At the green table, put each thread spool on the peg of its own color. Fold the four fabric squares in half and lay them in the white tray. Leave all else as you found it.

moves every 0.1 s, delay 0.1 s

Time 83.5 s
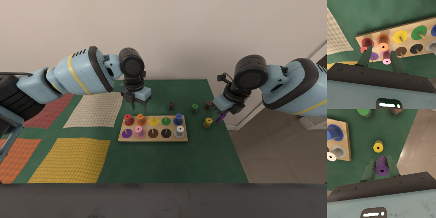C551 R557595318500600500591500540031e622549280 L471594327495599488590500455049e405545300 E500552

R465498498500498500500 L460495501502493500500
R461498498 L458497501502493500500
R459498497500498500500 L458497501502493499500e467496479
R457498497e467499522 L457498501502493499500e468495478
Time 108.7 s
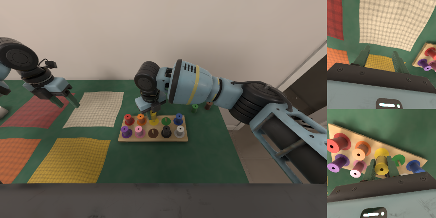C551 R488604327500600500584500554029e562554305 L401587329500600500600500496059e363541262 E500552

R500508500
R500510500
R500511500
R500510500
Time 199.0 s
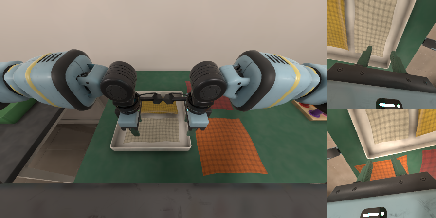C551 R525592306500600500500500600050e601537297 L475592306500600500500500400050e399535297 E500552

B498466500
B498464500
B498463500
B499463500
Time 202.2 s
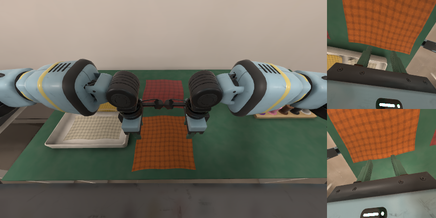C551 R525599305500600500499500600050e601540297 L476599305500600500501500400050e399538297 E500552

R501527500 L502527498
R501525500 L501525499
R500522499 L500521500
R500517500 L500517500e502506500
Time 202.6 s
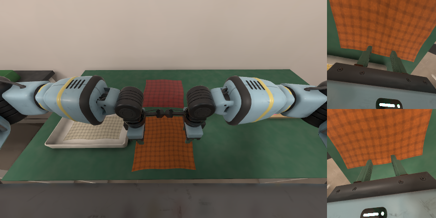C551 R525610305500600500498500600050e601547296 L477609304500600500501500400050e400545298 E500552

R500512500 L500512500
R500508500 L500508500
R500506500 L500506500
R500505500 L500505500
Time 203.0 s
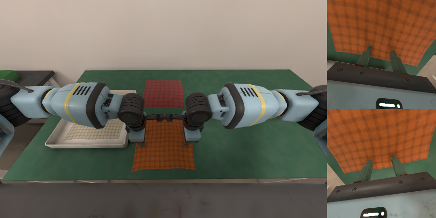C551 R525616305500600500498500600050e601550296 L477616304500600500501500400050e401548298 E500552

R500505500 L500505500
R500505500 L500504500
L500503500
hold
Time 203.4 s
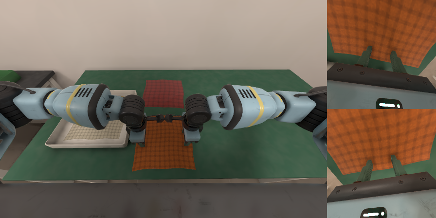C551 R525618305500600500498500600050e601551296 L477617305500600500501500400050e401549298 E500552

hold
R500503500500500500495 L500503500500499500495
hold
L500503500500500500500
L500503500500500500497
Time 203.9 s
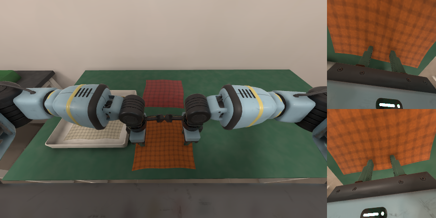C551 R525618305500600500498500600045e601551296 L477617305500600500502500400046e401549298 E500552

R500503500500500500494 L500503500500500500493
hold
R500503501501500500497
Re499498501
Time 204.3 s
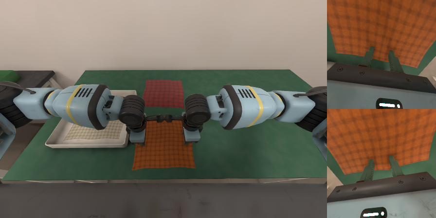C551 R525618305500600500498500600038e601551296 L477617305500600500501500400040e401549298 E500552

R500503501500501500496 L500503501500500500494
hold
R500503502501500500497
hold
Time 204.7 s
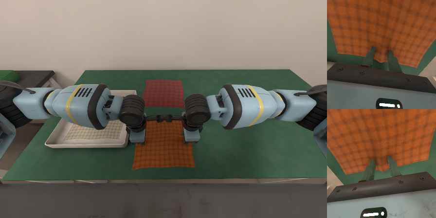C551 R525617305500600500499500600032e600550297 L477617304500600500501500400034e401549298 E500552

R501503501500500500496 L500503500500500500494
hold
R501503502500500500497 L500503501500500500497
hold
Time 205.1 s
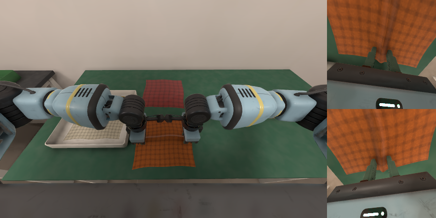C551 R525617305500600500498500600027e600550297 L477617304500600500501500400026e401549298 E500552

R500503501501500500496 L499503501500500500496
hold
R501503501500500500497 L499503500500500500497
R501503501500501500494 L500503500500500500493
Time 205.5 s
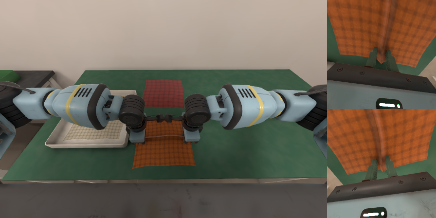C551 R525617305500600500498500600023e600550297 L477617305500600500501500400023e401549298 E500552

hold
R500503501500500500491 L500503501500500501492
R500503501500500500491 L499503501500500500492
R501503501500500500495 L499503501500500500495
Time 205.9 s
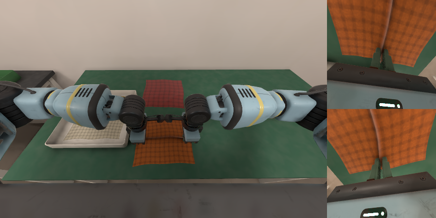C551 R525617305500600500499500600007e600550297 L477617304500600500501500400008e401549298 E500552

hold
hold
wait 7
R501501501 L500500500
R501498501 L500498500
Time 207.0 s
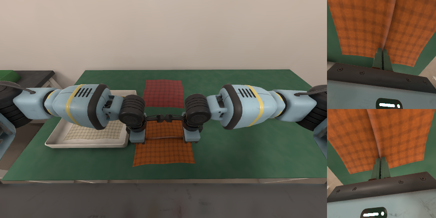C551 R525617305500600500499500600002e600550296 L477617304500600500501500400002e401549298 E500552

R500493500 L500493501
R500489500 L500489500
R500485500 L499486500
R500483500 L499483500
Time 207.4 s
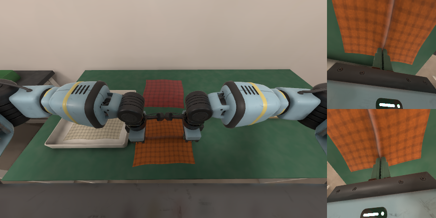C551 R525615305500600500499500600002e601549296 L477614304500600500501500400002e401547298 E500552

R500480500 L500480500
R500478500 L500478500e501484501
R500477500 L500477500
R500476500 L500477500
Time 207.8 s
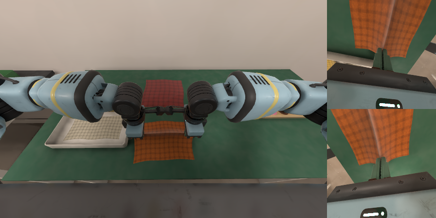C551 R525605305500600500499500600002e601545297 L477604304500600500501500400002e400542298 E500552

R500476499e501484500 L500477500
R500477500 L500477500
R500477500 L500477500
R500477500 L500477500
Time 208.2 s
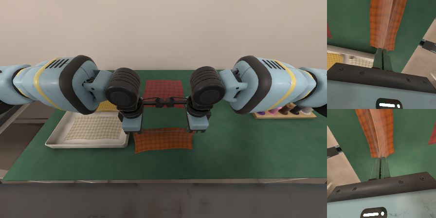C551 R525594305500600500499500600002e601539297 L477594304500600500501500400002e400537298 E500552

R500476500 L500477501
R500477500 L500478501
R500479500 L500479500
R500482500 L500482500
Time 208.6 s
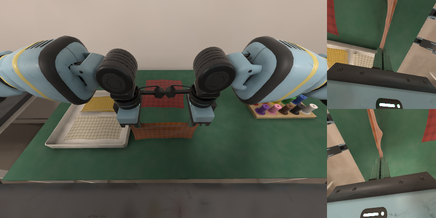C551 R525585305500600500499500600002e601533297 L477585305500600500501500400002e400532297 E500552

R500486500 L500486500
R500488500 L500488500
R500491500 L500491500
R500494500 L500494500
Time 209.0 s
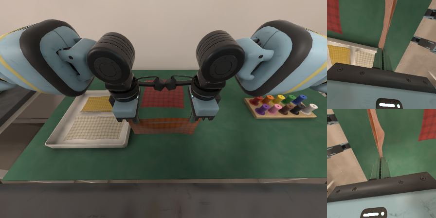C551 R525578305500600500499500600002e601530296 L477577304500600500501500400002e400528297 E500552

R500497500
hold
hold
hold
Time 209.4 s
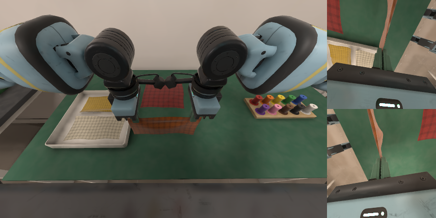C551 R525576305500600500499500600002e601529296 L477576304500600500501500400002e400527297 E500552

hold
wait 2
B500501500
B500504500
B500508500
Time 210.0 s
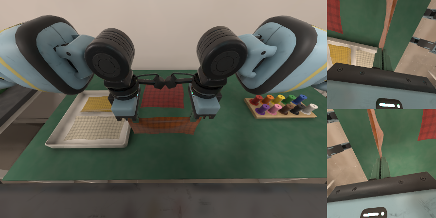C551 R525576305500600500499500600002e601529296 L477576304500600500501500400002e400527297 E500552

B501512500
B501516500
B501519500
B501522500
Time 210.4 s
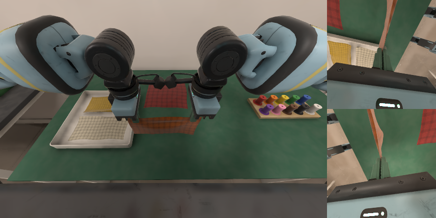C551 R525576305500600500499500600002e602529296 L477576304500600500501500400002e401527297 E500552

B501526500
B501528500
B501530500
B501533500
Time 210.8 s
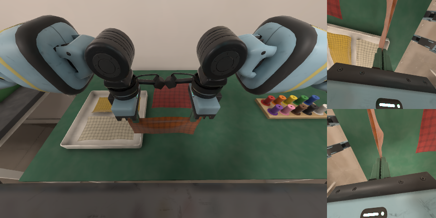C551 R525576305500600500499500600002e603529296 L477576304500600500501500400002e402527297 E500552

B501534500
B502535500
B502537500
B501538500
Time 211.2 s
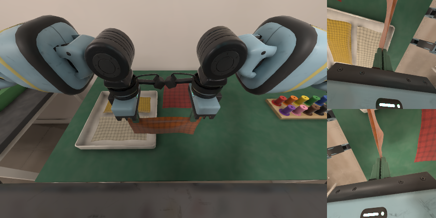C551 R525576305500600500499500600002e603529296 L477576304500600500501500400002e402527297 E500552

B501538500
B502537500
B502536500
B501536500
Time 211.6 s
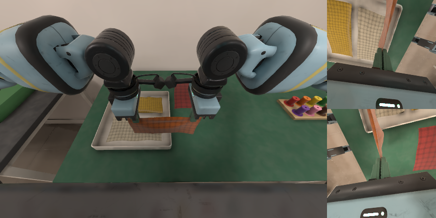C551 R525576305500600500499500600002e601529297 L477576305500600500501500400002e400527297 E500552

B501535500
B501533500
B501531500
B502529500
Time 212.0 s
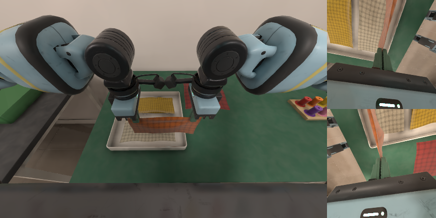C551 R525576305500600500499500600002e603529296 L477576304500600500501500400002e402527297 E500552

B502527500
B501524500
B500520500
B500517500
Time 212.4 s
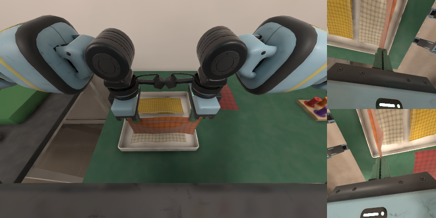C551 R525576305500600500499500600002e601529296 L477577304500600500501500400002e400527297 E500552

B501513500
B501510500
B500506500
hold
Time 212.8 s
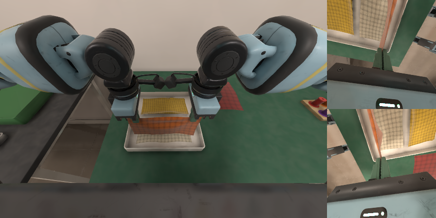C551 R525576305500600500499500600002e601529296 L477577304500600500501500400002e401527297 E500552

hold
hold
hold
hold
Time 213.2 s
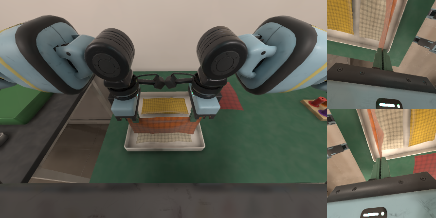C551 R525576305500600500499500600002e601529296 L477576304500600500501500400002e400527297 E500552

hold
hold
hold
hold
R500501498 L500501498
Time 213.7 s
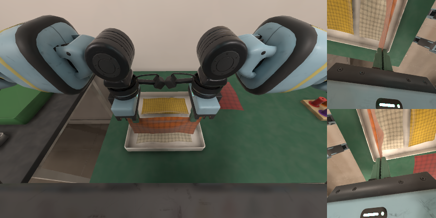C551 R525576305500600500499500600002e601529296 L477576304500600500501500400002e400527297 E500552

R501502496 L501502496
R501503494500501500500 L502503494500501500500
R502505492 L502505493
R502508492499501500500 L501509493498501500500
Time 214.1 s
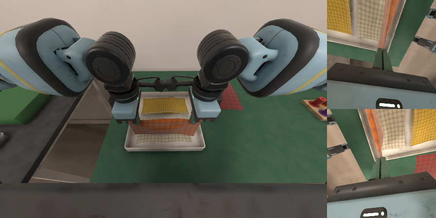C551 R526578303500600500499500600002e601530296 L478577303500600500500500400002e400528297 E500552

R501512493498501500500 L501513495496501500500
R501514497497500500500 L501514498496500500500
R501515500496500500500 L500514501496500500500
R500515502495500500500 L500514503496500500500
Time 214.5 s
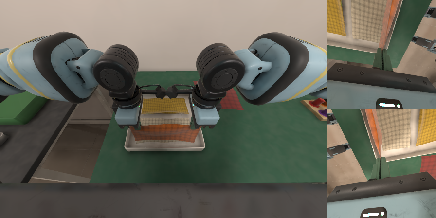C551 R526583301500600496500504600002e602533296 L478583301500600495500495400002e401531298 E500552

R500514504496500500500 L500513504495500500500
R500512506496500500500 L500512507495500500500
R500510509495500500500 L500510509495500500500
R500509511494500500500 L500509510494500500500
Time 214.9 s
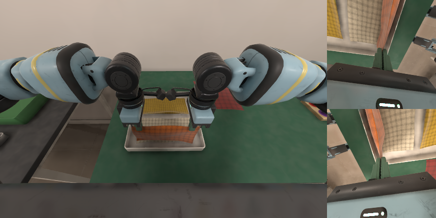C551 R526588302500600490500510600002e602537296 L478588303500599489500489401002e401535298 E500552

R500509511494500500500 L500509511494500500500
R500509510495500500500 L500509511495500500500
R500508511495500500500 L499508510495500500500
R500508511494500500500 L499508510495500500500
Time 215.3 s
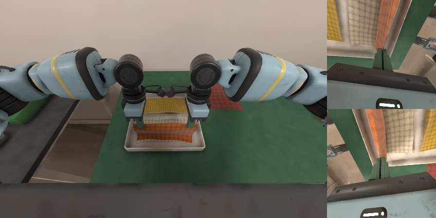C551 R526593308500598480500520598002e600540297 L478592308500598479500479402002e403539299 E500552

R500509511494500500500 L500509511495500500500
R500509511495500500500 L500509510494500500500
R500509511495500500500 L500509510494500500500
R500509510495500500500e493503503 L500509510495500500500
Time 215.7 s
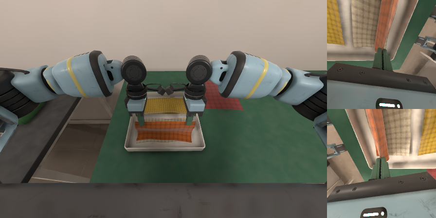C551 R526596313500596471500529596002e597543299 L478596313500596470500470404002e406542300 E500552

R500509510495500500500 L500509510495500500500e508503503
R500509510495500500500 L500509510495500500500
R500509510495500500500 L500509510495500500500
R500509510495500500500 L499509510495500500500
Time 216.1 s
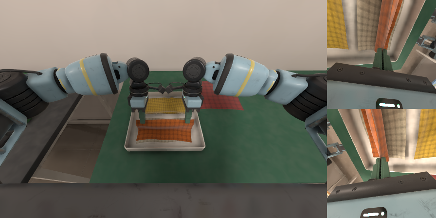C551 R526600317500594465500535594002e594545300 L478599317500593464500464407002e409544301 E500552

R501509510495500500500 L500509510495500500500
R500509511495500500500 L500509510495500500500
R500510511495500499500 L500509510495500500500
R500509510495500499500 L500509509495500500500
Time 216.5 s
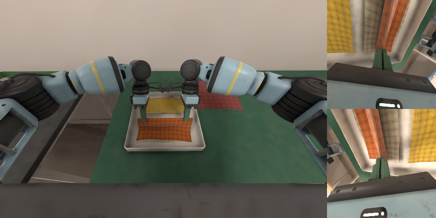C551 R526604322500590456500544590002e589548301 L478604322500590455499455410002e414548302 E500552

R500508509495500500500 L499509509495500501500
R500507508495500500500 L500507508496500501500
R501507507496500500500 L500506507497500500500
R500505505498500500500 L499505505497500500500
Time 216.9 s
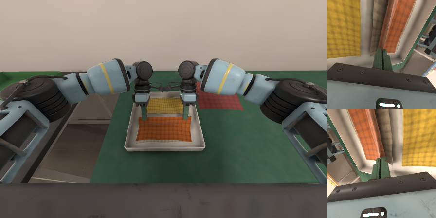C551 R526608326500586449500551586002e583551303 L478607326500586449500449414002e419550303 E500552

R500503504499500500500 L500504503
L500502502
hold
R500500500 L500500500500500500500
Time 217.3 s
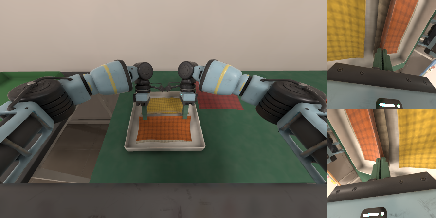C551 R526609327500585448500552585002e581552303 L478609327500585447500447415002e422552304 E500552

hold
R500500500499500500514 L500500500500500500514
hold
R500500500
hold
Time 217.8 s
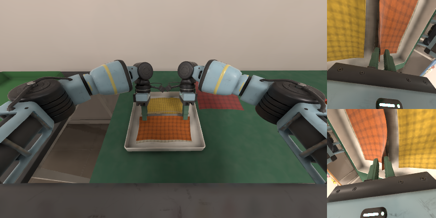C551 R526609327500585447500553585016e580552303 L478609327500585447500447415016e422552304 E500552

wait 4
L500499500
R500499502 L500498502
R500497505500500500503 L500497505500500500503
R500495508 L500496508
R500493510 L500494510
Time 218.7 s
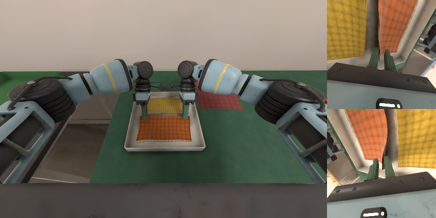C551 R526609328500585447500553585016e580552303 L478608328500585447500447415016e423551304 E500552

R500492511 L500492510
R499491510500500500506 L500491510500500500505
R500489508 L500489509
R500485507501500500507 L500485507500500500508
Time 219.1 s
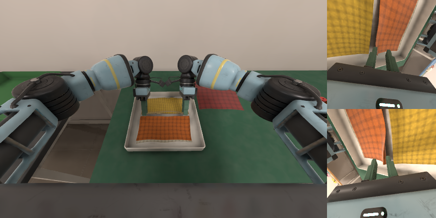C551 R526606332500585447500553585025e576550304 L478605332500585447500447415024e426550305 E500552

R500480507e495485503 L500480507
R499478508501500500504e495481502 L500479508500500500504
R499483510504500500500e498483501 L499483511505500500500
R499490512509500500504 L498490512509500500503
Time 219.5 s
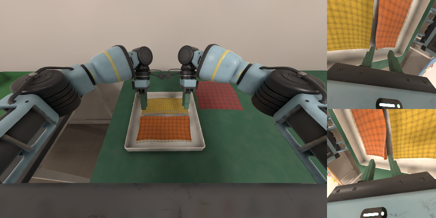C551 R526597336500585448500552585036e574544305 L478597336500585447500447415036e429546306 E500552

R499493515513500500500 L498493515513500500500
R499495517515500500503 L498496517515500500504e487487498
R499496518516500500500 L497497518516500500500e486487498
R498497519516500500503 L498498518516500500503
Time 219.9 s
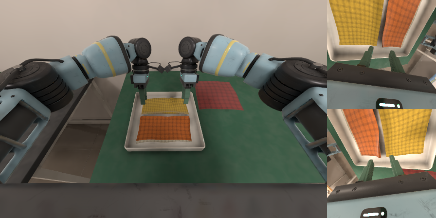C551 R526594343500593464500536593043e576540305 L477593343500593464500464407043e425541305 E500552

R498497517514500500500 L498498517514500500500
R498498515513500500500 L498498516513500500500
R499498514511500500500 L498498514511500500500
R499497512509500500504 L499498511509500500503
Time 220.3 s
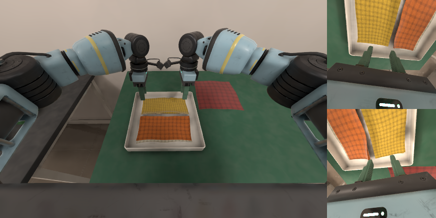C551 R525592350500599485500515599046e579536304 L476592350500599485500485401046e420537305 E500552

R499498509508500500500 L499498510508500500500
R499499507506500500500 L499499508506500500500
R500499505504500500500 L499499505504500500500
R500499504503500500500 L499500503503500500500
